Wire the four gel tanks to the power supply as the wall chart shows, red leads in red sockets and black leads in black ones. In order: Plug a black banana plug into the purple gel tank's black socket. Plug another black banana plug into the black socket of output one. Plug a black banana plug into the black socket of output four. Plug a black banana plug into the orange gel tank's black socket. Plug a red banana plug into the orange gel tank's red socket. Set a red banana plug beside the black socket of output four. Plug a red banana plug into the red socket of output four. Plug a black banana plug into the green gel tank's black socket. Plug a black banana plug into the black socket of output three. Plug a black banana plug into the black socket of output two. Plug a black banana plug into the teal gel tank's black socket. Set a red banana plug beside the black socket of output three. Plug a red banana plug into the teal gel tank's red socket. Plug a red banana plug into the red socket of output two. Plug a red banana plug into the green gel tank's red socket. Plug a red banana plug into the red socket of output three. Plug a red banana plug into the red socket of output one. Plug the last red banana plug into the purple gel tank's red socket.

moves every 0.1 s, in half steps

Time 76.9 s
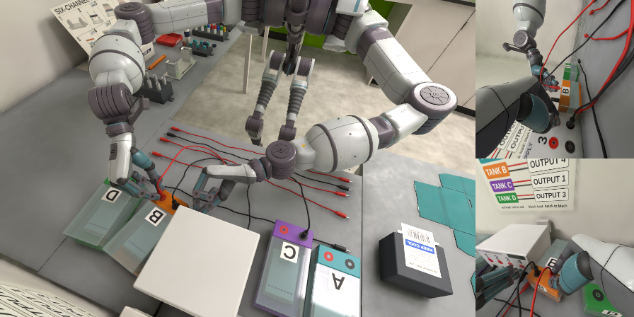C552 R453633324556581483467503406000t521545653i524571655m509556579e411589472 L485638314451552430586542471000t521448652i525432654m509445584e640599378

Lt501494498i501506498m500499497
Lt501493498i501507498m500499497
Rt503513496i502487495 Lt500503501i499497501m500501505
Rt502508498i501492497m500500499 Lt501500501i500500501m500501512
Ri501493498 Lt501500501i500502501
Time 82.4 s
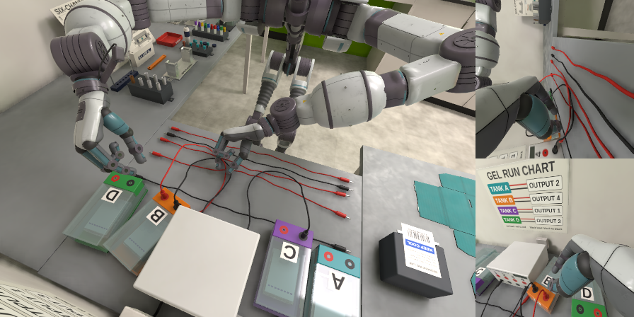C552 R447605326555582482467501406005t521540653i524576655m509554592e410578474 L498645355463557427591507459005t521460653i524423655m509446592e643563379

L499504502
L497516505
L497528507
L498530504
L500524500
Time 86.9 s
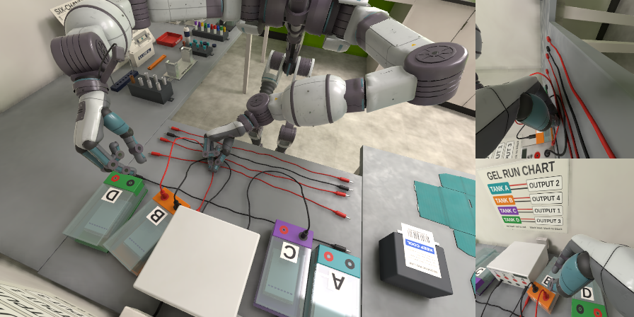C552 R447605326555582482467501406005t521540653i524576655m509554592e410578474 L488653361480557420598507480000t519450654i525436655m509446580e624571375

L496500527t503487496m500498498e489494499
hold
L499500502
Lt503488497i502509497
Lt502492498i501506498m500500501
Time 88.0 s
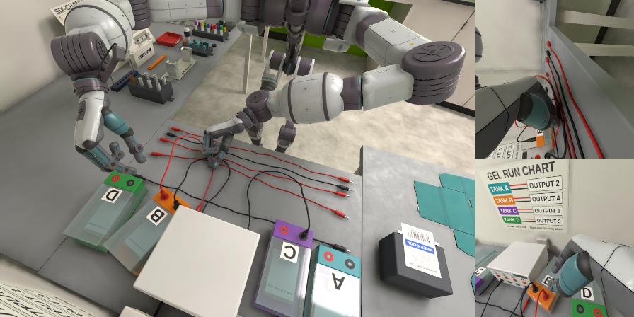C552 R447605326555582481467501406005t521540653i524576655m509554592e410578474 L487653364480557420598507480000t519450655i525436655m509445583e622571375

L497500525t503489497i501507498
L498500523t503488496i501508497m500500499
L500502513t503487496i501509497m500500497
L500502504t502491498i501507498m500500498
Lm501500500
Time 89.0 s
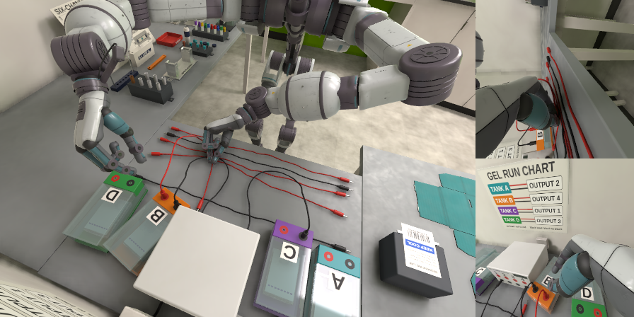C552 R447605326555582481467501406005t521540653i524576655m509554592e410578474 L487653369480557420598507480000t519448654i525435655m509444581e621572375

Lt503487496
hold
Li502513496
hold
Lt504486496
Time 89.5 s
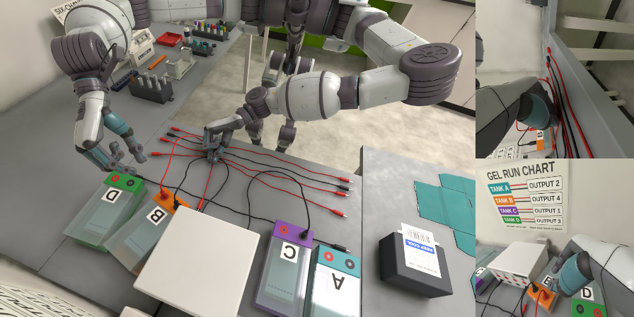C552 R447605326555582481467501406005t521540653i524576655m509554592e410578474 L487653369480557420598507480000t518448654i525435655m509444579e621572375

hold
L500500500t504488496i502512496
L500496500t504496498i501504498m500501505
L500488500t503507499i499492500m500500507e499484502
L500478500t502511499i498487500m500502510e501476503
L498466499t502509500m500501510e500468504
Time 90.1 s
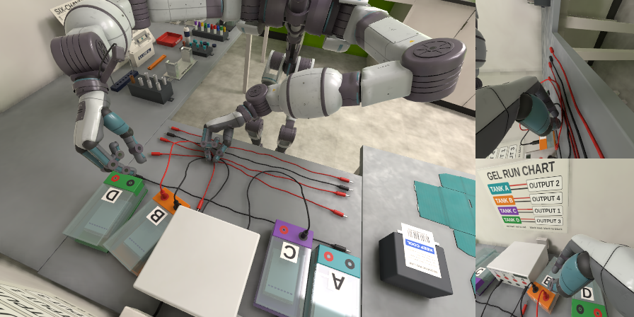C552 R447605326555582481467501406005t521540653i524576655m509554592e410578474 L487650369480557420598507480000t521457653i524427655m509446588e621569375

Re500498500 L499452497e506460507
Re500500500 L500436491i500498500e511446510
L499424482502502501500e513436515
L495414467
L492418446501504498500
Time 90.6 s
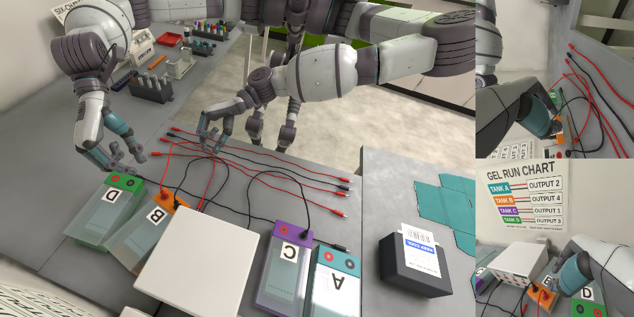C552 R447605326555582481467501406005t521540653i524576655m509554592e410578474 L486630363478557421597507478005t521460654i524423655m509446593e625554378

L491438425501506498500
L488468406500506500500e507478508
L487500399500506500500
L489526400500506500500e493524492
L489542409e488538488
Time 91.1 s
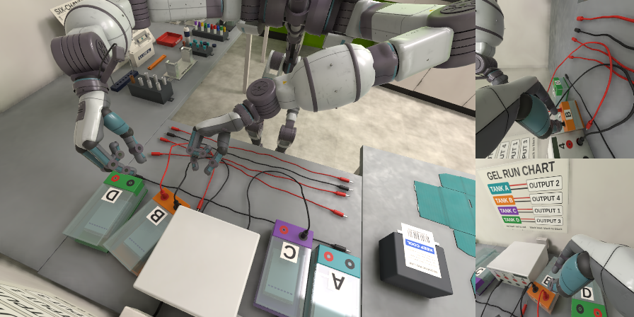C552 R447605326555582481467501406005t521540653i524576655m509554592e410578474 L483627338475557422596506473005t521460654i524423655m509446593e626549380

L492550428499504502500e489548486
L493552448e491550487
L496548470e492550488
L498536486e502538492
L500520496e500522496
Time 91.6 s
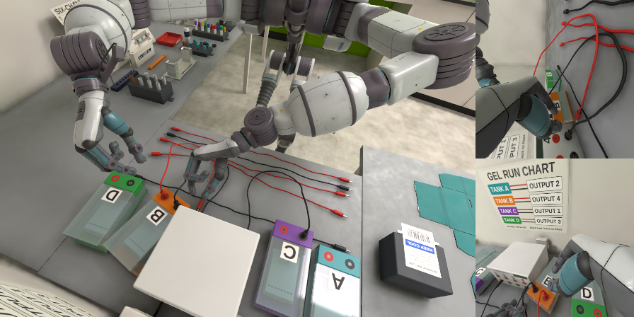C552 R447605326555582481467501406005t521540653i524576655m509554592e410577474 L482639327473557422596507472005t521460654i524423655m509446593e623561377

Le501510498
L499496502500500500500
hold
hold
hold
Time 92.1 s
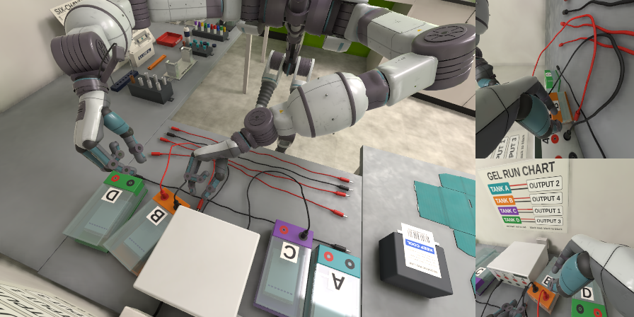C552 R447605326555582481467501406005t521540653i524576655m509554592e410578474 L482639328473557422596507472005t521460654i524423655m509446593e623561377

L500520500
L500540500
L500550500
L501544498
L502536501
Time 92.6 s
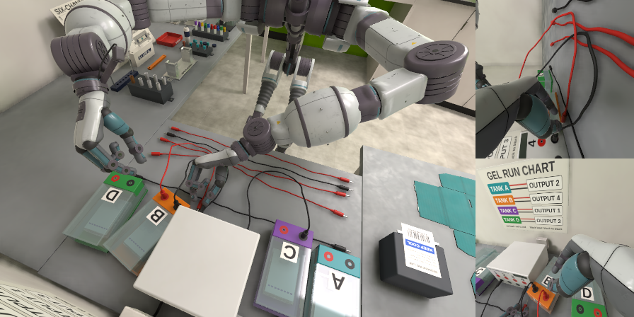C552 R447605326555582481467501406005t521540653i524576655m509554592e410578474 L482648328473557422596507472005t521460654i524423655m509446593e623570375

L501528503
L500522500
L501516498t502501500
L500510500
L500504500
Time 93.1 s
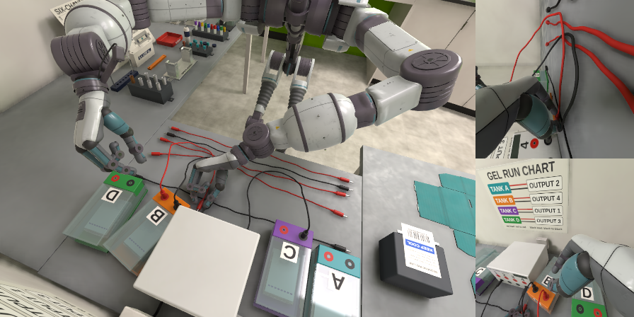C552 R447605326555582481467501406005t521540653i524576655m509554592e410578474 L482653328473557422596507472005t520460653i524424655m509446593e624575375

Lt503501500
hold
Lt503501500
L500502500
L500500500
Lt504501500
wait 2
Lt501498501i500503500
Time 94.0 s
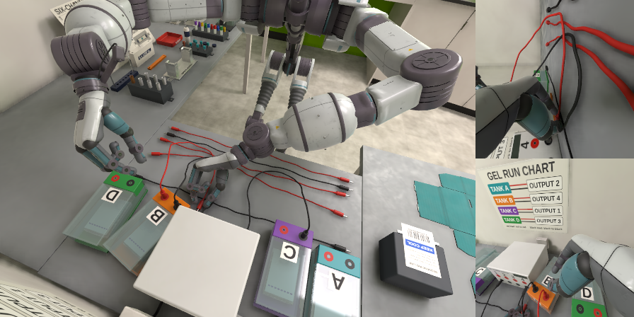C552 R447605326555582481467501406005t521540653i524576655m509554592e410578474 L482653328473557422596506472005t521460653i524424655m509446593e623575375

Lt500497501i500504500
Lt500496500i500505500
Lt500495500i500505500
Lt501495500i501505500
Lt501493498i501507498m500500499
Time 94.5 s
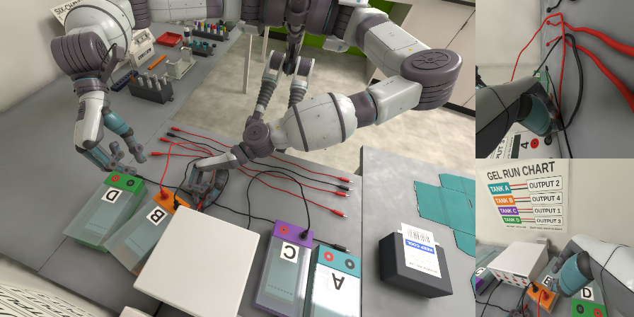C552 R447605326555582481467501406005t521540653i524576655m509554592e410578474 L482653328473557422596507472000t521457654i524428656m509446593e624575375

Lt502485495i503515495m500501496
Lt503479493i504521492
Lt502481494i503519493m500500496
Lt502480493i503521492m500500496
Lm500500496
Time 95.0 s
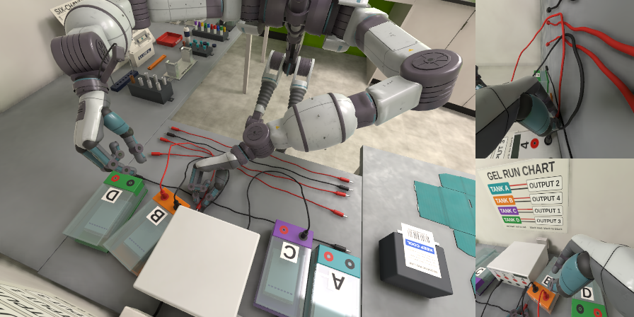C552 R447605326555582481467501406005t521540653i524576655m509554592e410578474 L482653328473557422596507472000t520454653i524429655m509446587e624575375

Lt503482494i503519493m500500496
Lt503481493i503521492m500500496
L500498500i504521492m500500496
L502494501m500500496
L502488501t503486496i503515495m500499497
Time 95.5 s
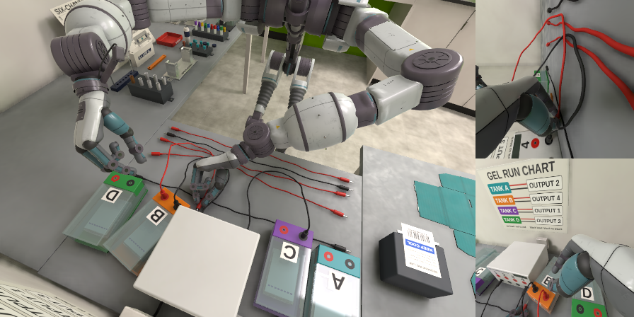C552 R447605326555582482467501406005t521540653i524576655m509554592e410578474 L482652328473557422596507472000t520454653i525429655m509446580e624575375

L501482503t502491498i501510497m500499498
L501484503m500498498
hold
hold
hold
L497486501501502503500
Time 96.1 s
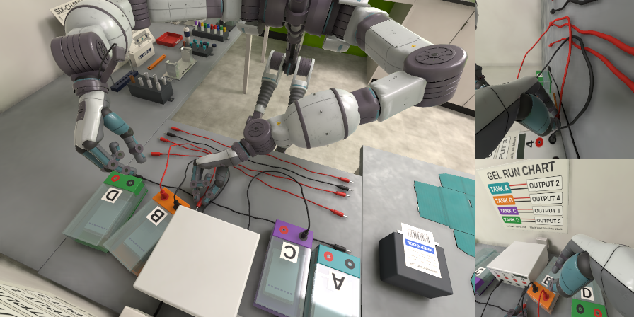C552 R447605326555582481467501406005t521540653i524576655m509554592e410578474 L482650328473557422596507472000t520455653i525429656m509444578e624572375

L495470502502502505500
L500458500504502511500
L508454497505502518500e543518502
L516456494508502521500t502489497i501512496
L521460492508504521500t502488496i502514495
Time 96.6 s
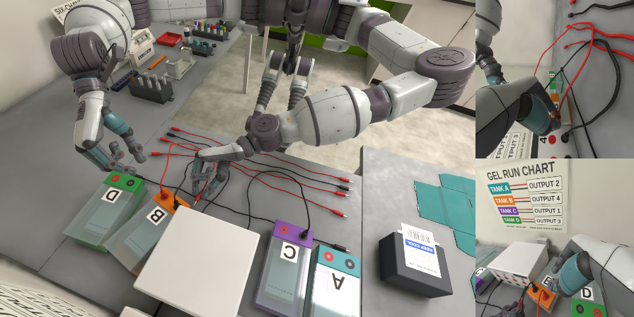C552 R447605326555582481467501406005t521540653i524576655m509554592e410578474 L483639328465557425594519471000t520455653i524429655m509444578e632574376

L525462489505504522500t503486496i503516495
L526466488505502522500t503484495i503517494
L526466486508502521500t503482494i503519493
L527470484506504520500t503480493i503520492
L518490480504502515500
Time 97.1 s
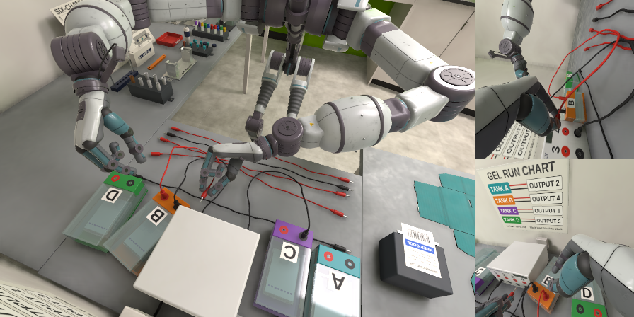C552 R447605326555582481467501406005t521540653i524576655m509554592e410578474 L490629325452553430587539470000t520455653i524430655m509444578e647588378

L506510478502500510500
L498512486
hold
hold
hold
